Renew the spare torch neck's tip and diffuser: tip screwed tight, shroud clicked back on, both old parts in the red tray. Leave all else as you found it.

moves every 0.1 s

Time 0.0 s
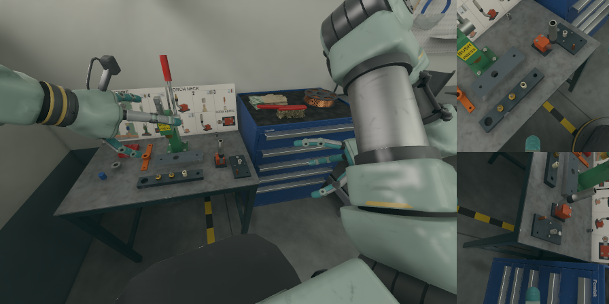C542 R562579322422559522504470595142t500418647i571541647m429541647e556500322 L454548327535563569594475476142t500582647i571459647m429459647e375540262 E482542

R500499499 L500499499
R501499498
R506499495499500499500
R515498489496500498500
R526498480493500497500
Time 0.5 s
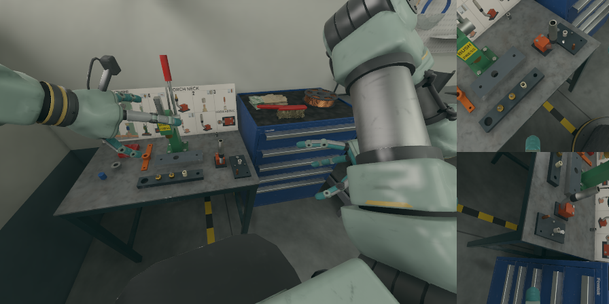C542 R565579320423561520504473596142t500418647i571541647m429541647e557500322 L454548327535563569594475476142t500582647i571459647m429459647e375540262 E482542

R537497470490501496500e523506502
R546496459486501495500e530509502
R553493448482502494500e536511501
R557488435478502495500e541511499
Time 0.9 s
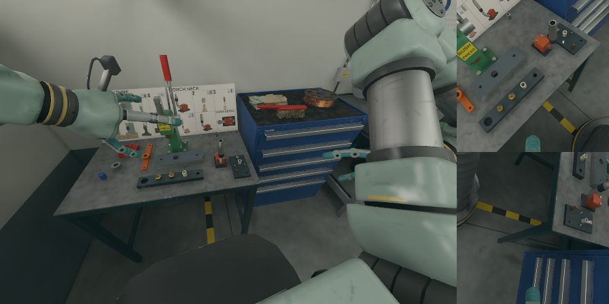C542 R581577305427568511504489599142t500418647i571541647m429541647e567502322 L454548327535563569594475476142t500582647i571459647m429459647e375540262 E482542

R558482423473503495500e546513497
R555475412469504496500e548515494
R549465405465505497500e549517492
R540455402463506500500e549518489
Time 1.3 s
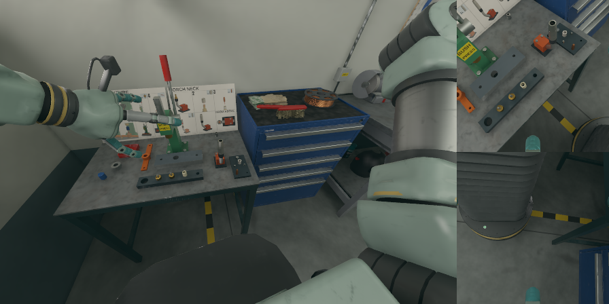C542 R600569275430571489510525596142t500418647i571541647m429541647e584506320 L454548327535563569594475476142t500582647i571459647m429459647e375541263 E482542

R529444403461507502500e547519487
R518436408460508505500e545520485
R508429418460510507500e542520484
R501426431462510508500
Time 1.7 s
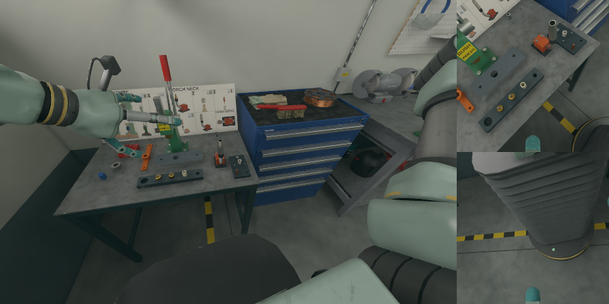C542 R606547245424557467517565574142t500418647i571541647m429541647e601512314 L454548328535563569594475476142t500582647i571459647m429459647e375541263 E482542

R495427446465511509500
R492432460469510509500
R491440472473509509500
R492451482479508508500
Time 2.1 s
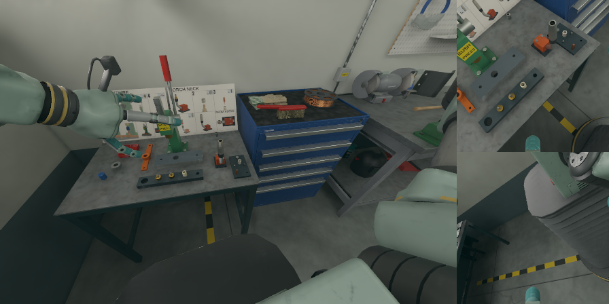C542 R604524231415536460517588544142t500418647i571541647m429541647e612518309 L454548328535563569594475476142t500582647i571459647m429459647e375541263 E482542

R494465489485506506500
R496479494491503504500
R497490497e500500500
R498496498
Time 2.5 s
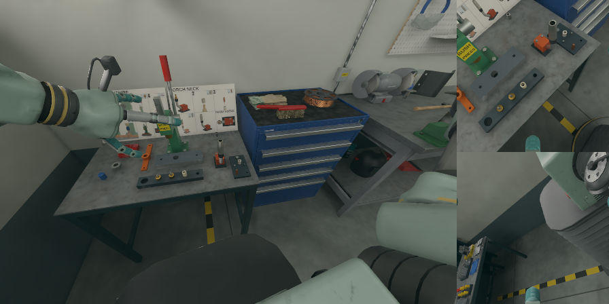C542 R602517230413528460515593533142t500418647i571541647m429541647e615520307 L454548328535564569594475476142t500582647i571459647m429459647e375541263 E482542

hold
hold
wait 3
R499498497
hold
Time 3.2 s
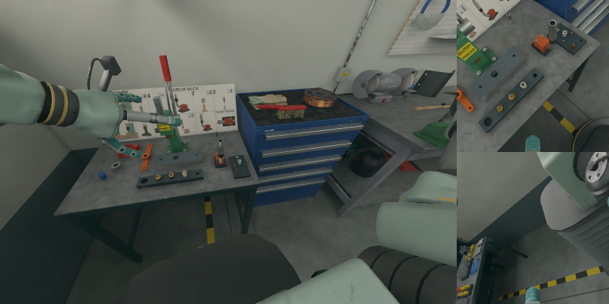C542 R602517230412528460514593533142t500418647i571541647m429541647e615520307 L454548328535564569594475476142t500582647i571459647m429459647e375541263 E482542

hold
hold
R499499498
B504496496
B514487488
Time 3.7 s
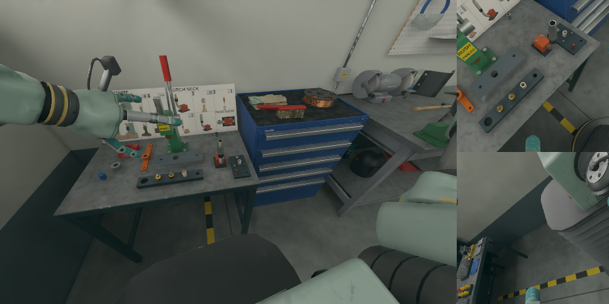C542 R602517229413528460514593534142t500418647i571541647m429541647e615520307 L454548328535563569594475476142t500582647i571459647m429459647e375541264 E482542

B526476478
B535467470
B538463467
B537464468
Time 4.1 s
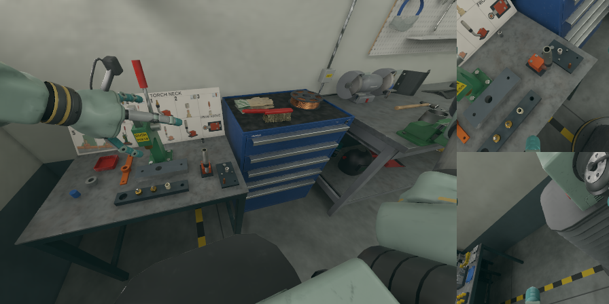C542 R603517230413528460514593533142t500418647i571541647m429541647e615520307 L454548328535564569594475476142t500582647i571459647m429459647e376541264 E482542

B530471474
B519482483
hold
hold
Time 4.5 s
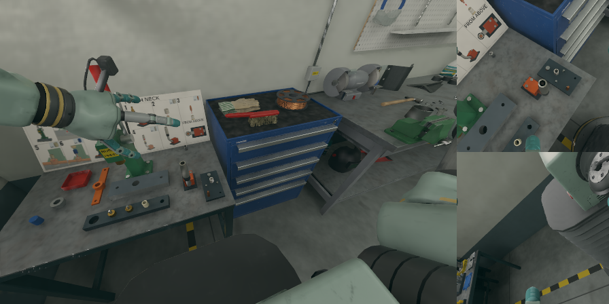C543 R602517228412527460514593533142t500418647i571541647m429541647e614519303 L453548326534564569594476476142t500582647i571459647m429459647e372540259 E482542

hold
hold
hold
hold
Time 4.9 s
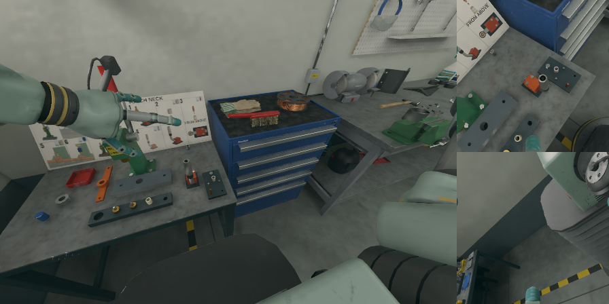C542 R602517230413528460514593534142t500418647i571541647m429541647e616520308 L454548328535563569594475476142t500582647i571459647m429459647e376541264 E482542

hold
hold
hold
L498498496
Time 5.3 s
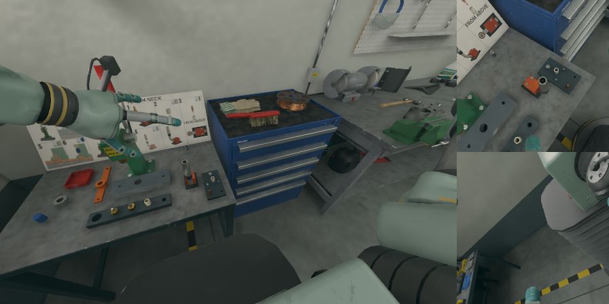C542 R602517229413528460514593533142t500418647i571541647m429541647e615520306 L454548327535563569594475476142t500582647i571459647m429459647e375541263 E482542

hold
R500499500
E501500
E514500
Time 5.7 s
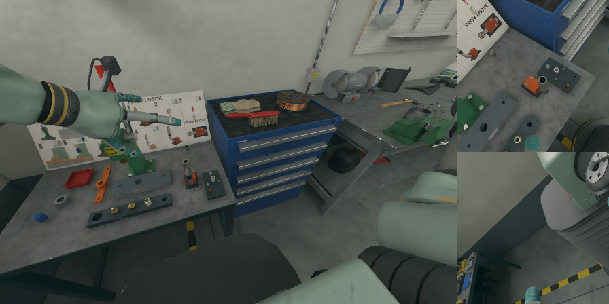C542 R602517229413528460514593533142t500418647i571541647m429541647e615520306 L454548328535564569594475476142t500582647i571459647m429459647e375541263 E482542

E542500
E574500
E599500
E606500
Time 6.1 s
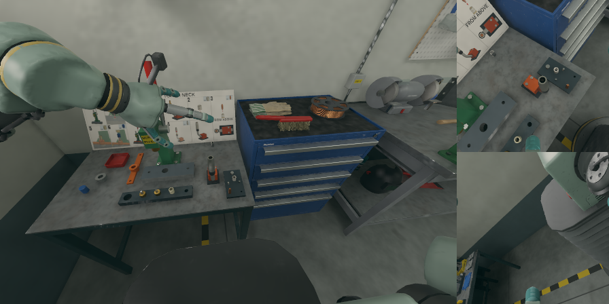C542 R600517205406528482522593529142t500418647i571541647m429541647e631520277 L480548337550563559585475454142t500582647i571459647m429459647e388541293 E495542

L499499499 E591501
E559501
hold
hold
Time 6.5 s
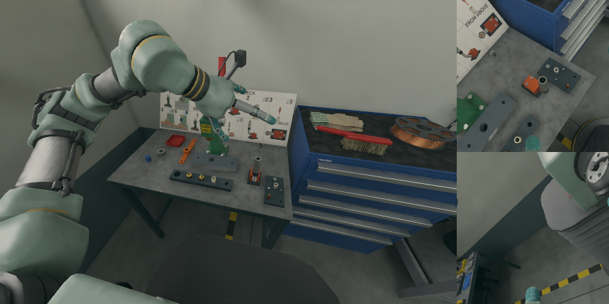C542 R589517177405528512530593521142t500418647i571541647m429541647e641520236 L515548339566564540567475430142t500582647i571459647m429459647e414541325 E513542

hold
hold
hold
hold
R493493507492502502500t500501500i499500500m501500500 L489506501492498493500t500496500i496502500m504502500
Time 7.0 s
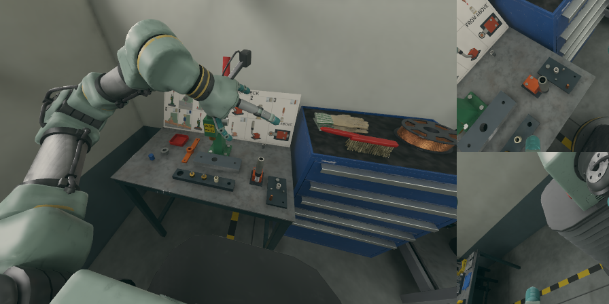C542 R589517176405528513530593521142t500418647i571541647m429541647e641520234 L516548338566564540566475429142t500582647i571459647m429459647e415541326 E514542

R488487516484504504500t500507502i491495503m509495503 L478515503483497487500t500488500i489506500m511506500
R483481525475505506500t500503500i497499500m503498500 L464527507475496481500t500488500i490506500m510506500
R480478530471505507500t500508502i489494503m511494503 L454534510472496479500t500490500i491506500m509506500
R479477534468505507500t500522504i471483504m529483504e500523526 L447540511473498482500t500494500i491506500m509506500
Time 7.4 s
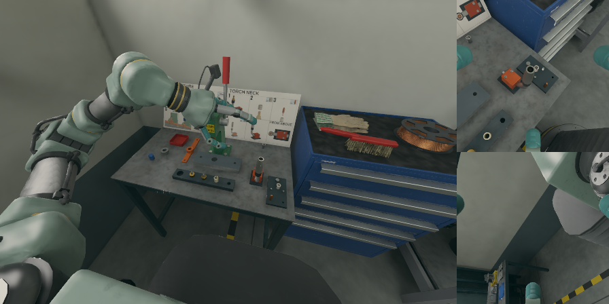C542 R584511184404524511524597491130t500425648i562536649m438536649e641525239 L505557340578557525560443444120t500568647i559466647m441466647e402557319 E514542

R478478537466505508500t500502499i499499498m501500498e499524525 L444541511478500488500t500495500i490505500m510505500
R477478541463505507500t500497497i506503496m495503496e498526527 L445540510485503496500t500495500i490505500m510505500
R476480545461505507500t500496496i511506495m489506495e497528527 L448538510491505503500t500494500i490505500m510505500
R475482551459504505500t500501499i502501498m498501498 L455533509497506508500t500492500i490506500m510506500
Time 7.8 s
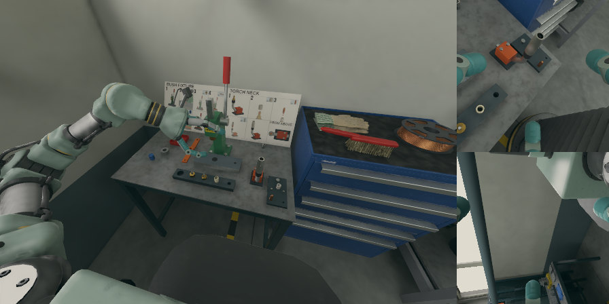C542 R577504197403521507516587454124t500429647i560535647m440535647e641533247 L489570343581556514555431453100t500562647i548472647m452472647e386567304 E514542

R474485555458503504500t500506499i495497499m502498499 L463527507500506510500t500492500i490506500m510506500
R473489559457503502500t500508500i496498500m504498500 L476516504501504508500t500491500i490506500m510506500
R473493561457502500500t500509500i494496500m507496500e493531523 Lt500492500i490506500m510506500
R473498564458502498500t500509500m504498500e491530524 Lt500492500i489506500m511506500
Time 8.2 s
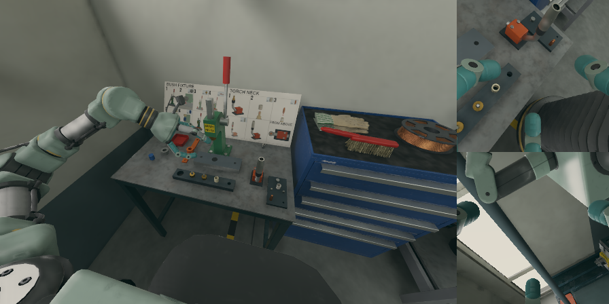C542 R567500219402521498512548413109t500439647i555531647m445532647e640544255 L479577345577564509559436450072t500551647i535480647m465480647e382566300 E514542

R473502566459501496500t500507500i493496500m507496500e489527524 L499499499t500490500i489506500m511506500
R473508568461501493500t500505500i491495500m509495500e488524524 Lt500488500i489506500m511506500
R474513570463501490500t500505500i493496500m510494500 L500499499t500488500i490506500m510506500
R475519570466502487500t500505500i491495500m509495500 Lt500487500i495503500m505503500
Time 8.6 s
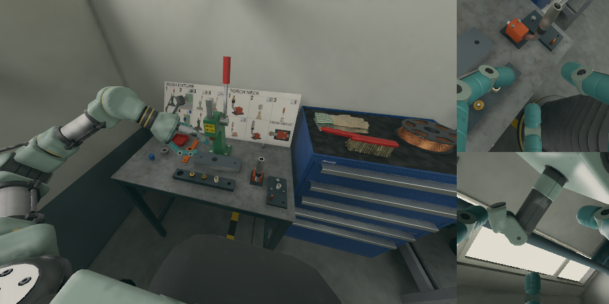C542 R558503243404526488513502401090t500446647i546527647m455526647e635551264 L479577345576564509559436450044t500537647i523486647m477487647e382566300 E514542

R476523570469502485500t500506500i493496500m506496500 Lt500487500i496503500m504503500
R478528569472503482500t500506500i491495500m504497500e486505521 Li498501499m502501499
R479532569475503480500t500507500m507496500e483501524 Lt500490496i485509493m515509493
R480536568478504478500t500511500i495497500m509495500 Lt500496500i499501500m501501500
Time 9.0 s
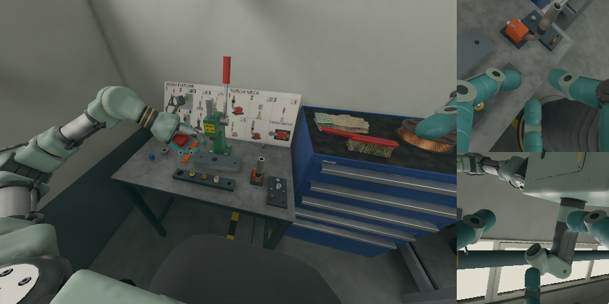C542 R550514267411540478508466406073t500454647i537522647m462522647e630554271 L479577345576564509559436450022t500523645i515491644m485491644e382566300 E514542

R481538567480505477500t500512500i493496500m511494500 Lt500491497i491505496m509505496
R483540564483507476500t500512500i491495500m509495500 Lt500484494i484509491m516509491
R484542562486508475500t500510497i485492496m513492496 Lt500501501i505497502m495497502
R486544560489509474500t500523491i470483486m529484486
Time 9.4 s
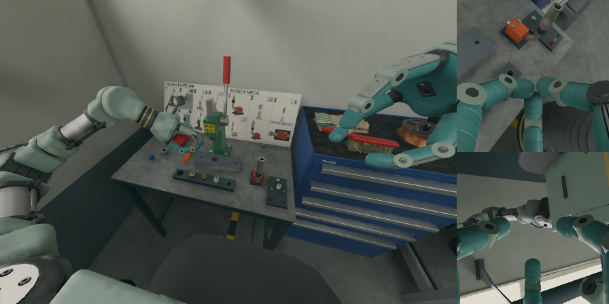C542 R544529289423559473489448415043t500469645i525515645m475514645e624550278 L479577345576564509559436450010t500516644i510494643m490494643e382566299 E514542

R487545559492509473500t500502500i497498500m503499500
R488546557494510473500t500510497i489493496m511494496
R488546554496511473500t500489505i514508507m485508507
R490546552498511474500m489506504
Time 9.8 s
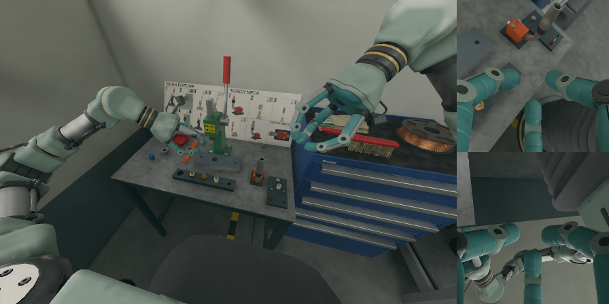C542 R540546309442578475464448423030t500474645i519511644m481511644e617543285 L479577345576564509559436450029t500522647i520489647m480489647e382566299 E514542

R491546549500512475500i512507504
R492545547502512476500t500497501
R492544545503512477500
R493542542505511478500
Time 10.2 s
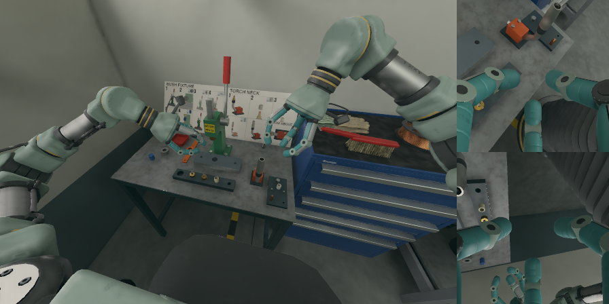C542 R537563326463591481441462429047t500468647i527516646m473515646e607537291 L479577345576564509559436450029t500522647i520489647m480489647e382566299 E514542

R494541540505511479500
R494539536506511480500
R495537533507511482500
R495534530507510484500
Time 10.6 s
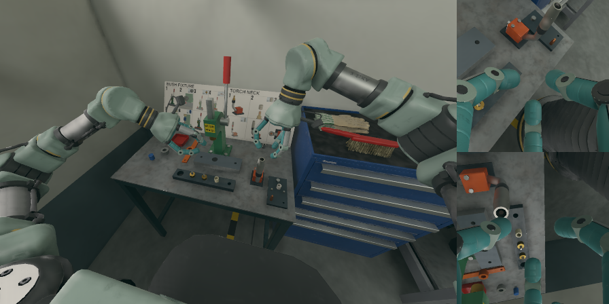C542 R536577339483598491425481436047t500468647i527516646m473516646e597536297 L479577345576564509559436450029t500522647i520489647m480489647e382566299 E514542

R496532527507509485500
R496529525507508487500e472509513
R497526521506507489500e477511510
R498517513505505493500
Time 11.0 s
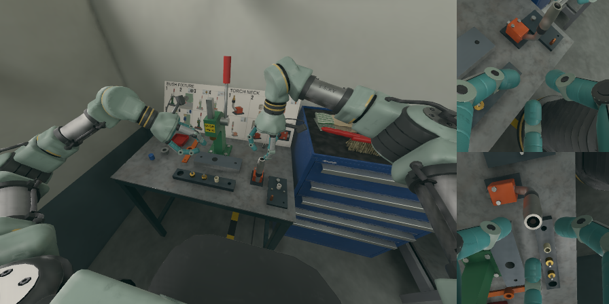C542 R535587348498600498418497443047t500468647i528516646m473516646e588538301 L479577345576564509559436450029t500522647i520489647m480489647e382565299 E514542

hold
hold
R501499498
R501499499500500500500
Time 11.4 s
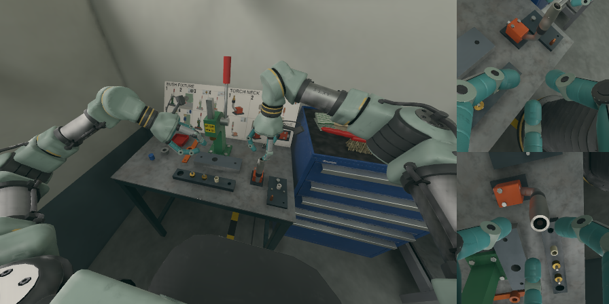C542 R534589349500600500417500444047t500468647i528516646m473516646e587539302 L479577345576564509559436450029t500522647i520489647m480489647e382566299 E514542

hold
hold
R500498498
hold
R502498497 L501498498
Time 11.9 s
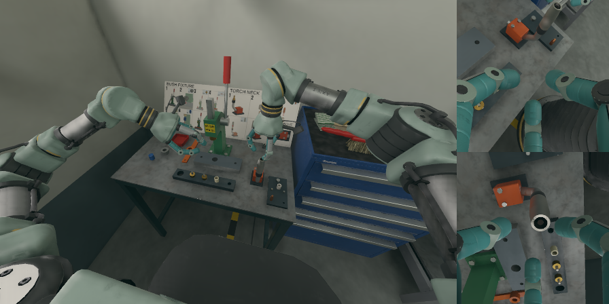C542 R534589349500600500417500444047t500468647i528516646m473516646e586539302 L479577345576564509559436450029t500522647i520489647m480489647e382566299 E514542

L502497497
R502498498
hold
R501498498
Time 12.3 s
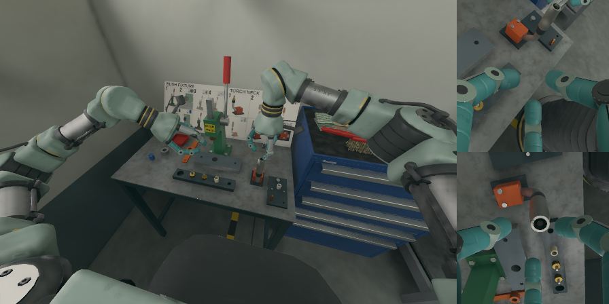C542 R535588349500600500417500444047t500468647i528516646m473516646e587539302 L479577345576564509559436450029t500522647i520489647m480489647e382565299 E514542

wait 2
R501507494t500502500i498499500m502499500
R501516490t500506498i493496498m507496498
R501523490t500503499i496498499m504498499
R501524494t500508498i491495497m509495497
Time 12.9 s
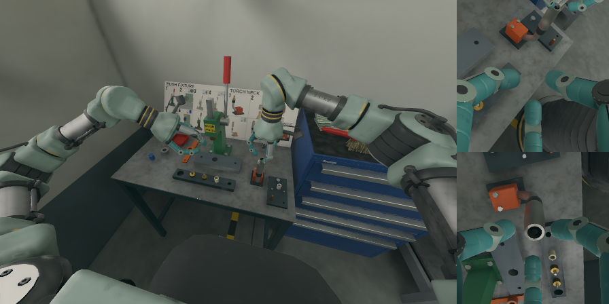C542 R535593347500600500417500444038t500472645i523513645m477513645e589542302 L479577345576564509559436450029t500522647i520489647m480489647e382565299 E514542

R501524497t500498501i502501501m497502501
R501524498t500498501i502501501m498501501
R501523498i504502502m495503502
R501520499i502501501
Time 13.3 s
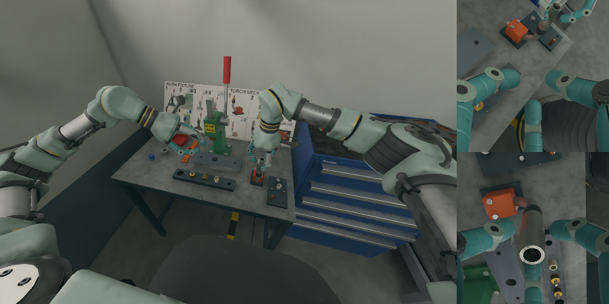C542 R535601346500600500417500444039t500472646i524514646m477514646e589548302 L479577345576564509559436450029t500522647i520489647m480489647e382565299 E514542

R501513499
R501506498
R500501498500500500500
Rt500503500i497498500m503498500
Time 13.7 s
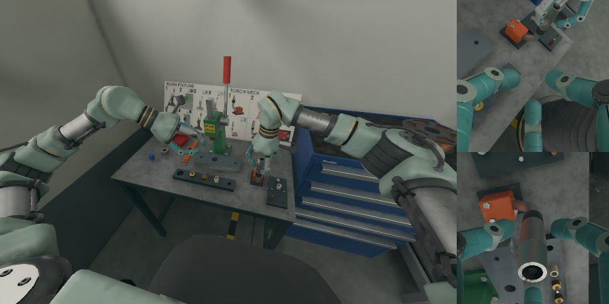C542 R535605346500600500417500444041t500472646i524514646m475514647e590551302 L479577345576564509559436450029t500522647i520489647m480489647e382565299 E514542

Rt500511500i491495500m510494500
Rt500505499i493496498m507496498
Rt500501500i498499500m502499500
Rt500501499i499499499m502499499
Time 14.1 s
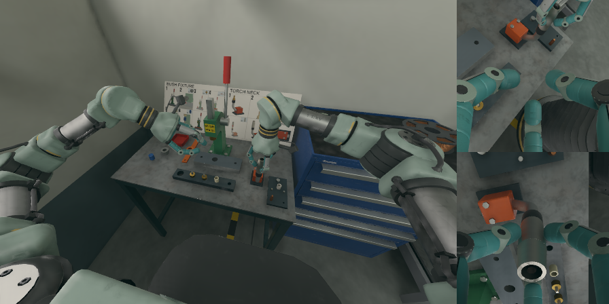C542 R535605346500600500417500444027t500478646i518510646m481511646e589551302 L479577345576564509559436450029t500522647i520489647m480489647e382565299 E514542

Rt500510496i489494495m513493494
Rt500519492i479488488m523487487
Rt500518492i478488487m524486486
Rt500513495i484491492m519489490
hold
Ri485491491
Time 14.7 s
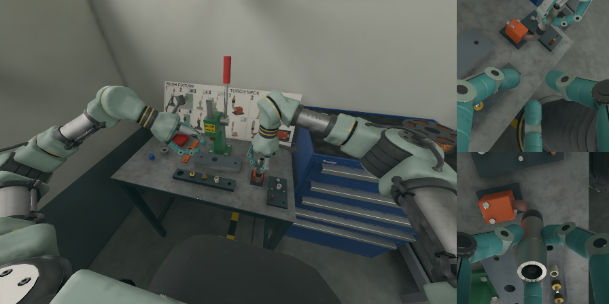C542 R535605346500600500417500444020t500482645i515509645m483510646e590551302 L479577345576564509559436450029t500522647i520489647m480489647e382565299 E514542

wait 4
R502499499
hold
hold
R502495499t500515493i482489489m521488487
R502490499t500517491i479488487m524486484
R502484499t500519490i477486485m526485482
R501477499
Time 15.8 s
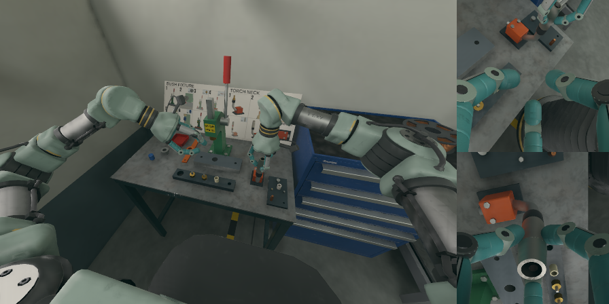C543 R535604346500600499417500444020t500482645i515509645m484510646e589550301 L479577344576564509559436451029t500522647i520489647m480489647e382565299 E514542

R501470498i477486484
R501465498
R500465498t500516491i479488486m522487486
R500463499t500513493i482490489m519489489
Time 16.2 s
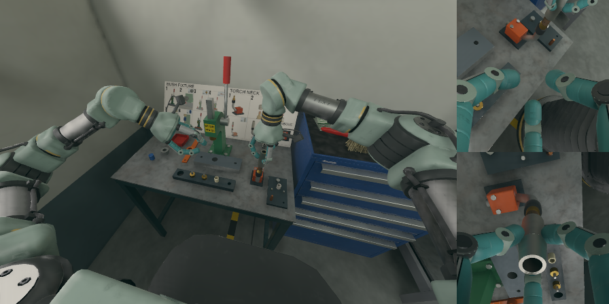C542 R535593347500600500417500444020t500482645i515509645m484509645e589543302 L479577345576564509559436450029t500522647i520489647m480489647e382565300 E514542

R500464499t500515492i480489487m522488487
R500468498t500518490i478487485m524487485
R501479498t500519490i477486484m525486484
hold
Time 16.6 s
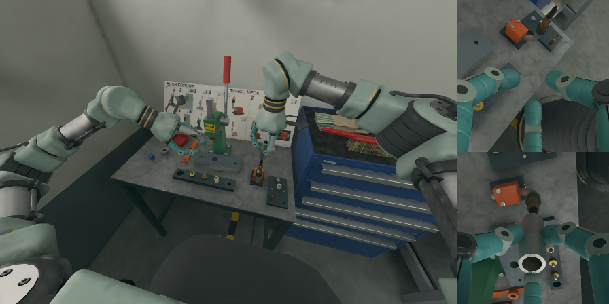C542 R535583347500600500417500444020t500482645i515509645m484509645e588535301 L479577345576564509559436450029t500522647i520489647m480489647e382565299 E514542

R501496498
Rm525487484
hold
R502498499 L502498499501501501500
R512494499503500500500 L510499499504504505500
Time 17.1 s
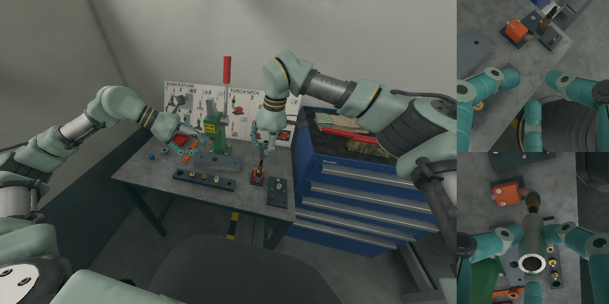C542 R535583347500600500417500444020t500482645i515509645m484509645e588535301 L479577345576564509559437450029t500522647i520489647m480489647e382565299 E514542

R524489499506500500500 L522499499509509510500
R541483499511500501500e537499484 L537499499514515517500
R553478500514500502500e547499477 L550499499517521523500
R561476500516500502500e553502471 L557499500518526527500
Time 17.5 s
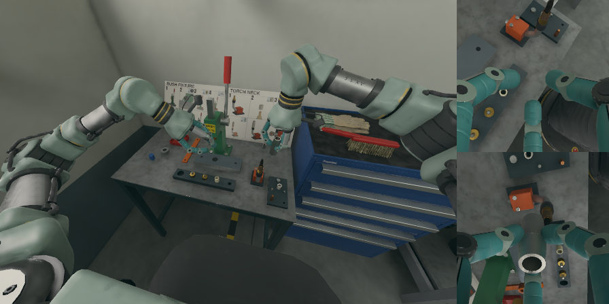C542 R546578347499599510417505444020t500482645i515509645m484509645e600534296 L489578345566575507559454434030t500522647i520489647m480489647e394562311 E514542

R563475500516500502500e551499467 L560500500517529528500
R563476502516500502500e548503466 L559500500516531528500
R563476505516500502500e544504465 L558501500514532528500
R563479509517500501500 L558500500511533527500
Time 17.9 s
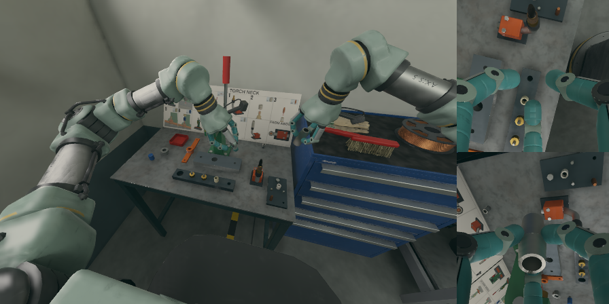C542 R567570349497596529417514446020t500482645i515509645m484509645e616534284 L508579345540592504540486409030t500522647i520489647m480489647e420548328 E514542

R563483512517500501500 L559501500508534527500
R563487516517500501500 L558502500505534526500
R562489520517500502500 L554504500503534524500
R561492524517500502500 L541512500502531518500
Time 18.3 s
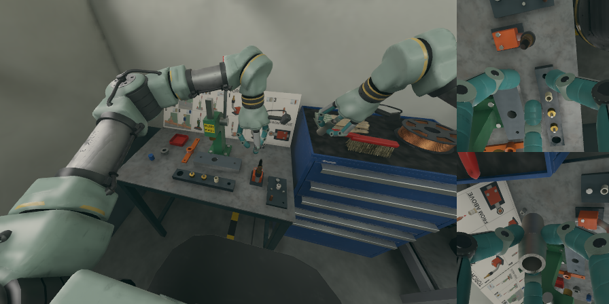C542 R586566354495589545417522449020t500482645i515509645m484509645e628539272 L525580346514599501508500400030t500522647i520489647m480489647e453532332 E514542

R559494526517500501500 L526520500501529511500
R555495527517500501500 L511525500501524505500
R550495526516500501500 L502524500501519501500
R541496521513501501500 L498517499501512499500
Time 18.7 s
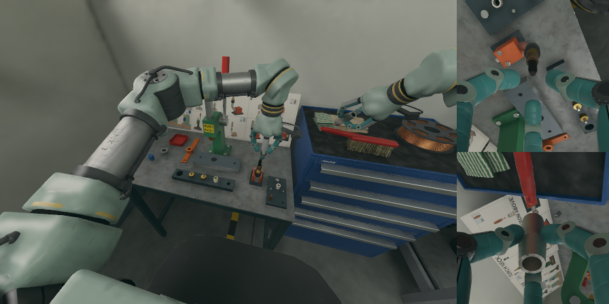C542 R606564364493578562417529453020t500482645i515508645m484509645e632546266 L533587346499600500475500403030t500522647i520489647m480489647e464532331 E514542

R531496514510501501500
R518497507
L499499498500500500500
hold
